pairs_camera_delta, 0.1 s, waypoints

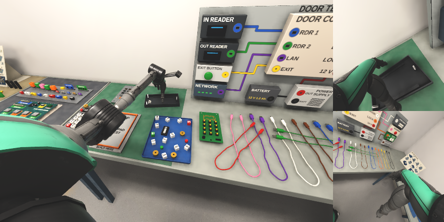R 482 150 24, 2 77 64, 79 -40 46, 96, tips 15 -12 123, 21 106 124, 4 106 125, -13 107 122, -28 104 102. L -22 -97 830, 4 77 64, 1 64 -77, 96, tips 15 21 118, 21 -112 122, 4 -115 120, -13 -115 117, -28 -112 96. Base. Camera 507, -3 -77 -64

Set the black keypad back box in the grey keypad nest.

R: position x=+0 y=+0 z=+0 rotation rx=-0.4 ry=-0.1 rz=-0.2 | L: position x=+0 y=+3 z=+3 rotation rx=-0.3 ry=-0.2 rz=+0.1 thumb thumb_x=+0 thumb_y=+0 thumb_z=+0 index index_x=+0 index_y=-3 index_z=-3 middle middle_x=+0 middle_y=+0 middle_z=+0 ring ring_x=+0 ring_y=+0 ring_z=+0 little little_x=+0 little_y=+0 little_z=+0 | base forward=+0 left=+0 turn_left=+0.0
